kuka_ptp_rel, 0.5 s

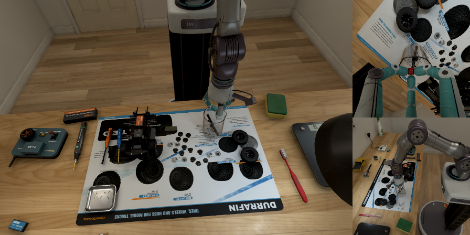R joints -6 55 103 21 72, 434 37 103, 0 0 -100, 39 -92 0, 11, tips 0 -14 111, 11 7 111, -9 5 109. Torso joints 686. Camera 840 -84 610, -62 -2 -79, 5 100 -6

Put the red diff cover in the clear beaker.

PTP_REL {A1 0.09, A2 -13.36, A3 0.64, A4 12.73, A5 -0.09}
GRIP(46.3)
SET_thumb({thumb_x 0.0, thumb_y -14.3, thumb_z 1.1})
SET_index({index_x 12.3, index_y 7.3, index_z -0.1})
SET_middle({middle_x -14.3, middle_y 8.3, middle_z 2.0})
